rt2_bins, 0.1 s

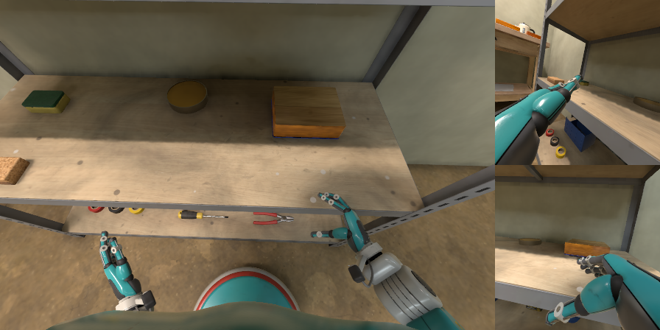R 272 -135 48, 38 75 -54, 91 -22 34, 63, tips 10 -8 81, 14 69 82, 3 70 83, -8 70 80, -19 69 68. L 212 213 41, 95 -10 -29, -19 -94 -30, 19, tips 46 -58 57, 21 -85 73, 4 -89 78, -13 -82 76, -30 -71 65. Head 2 60. Camera 157 2 437, 50 2 -87, 4 -100 0

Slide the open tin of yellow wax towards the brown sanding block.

0 145 123 130 117 129 125 0 128 128 128 128 128 128 128 128 128 128 128 128 128 128 128 139 128 129 141 130 121 208 128 128 128 128 128 128 128 128 128 128 130 130 128 129 129 128 128
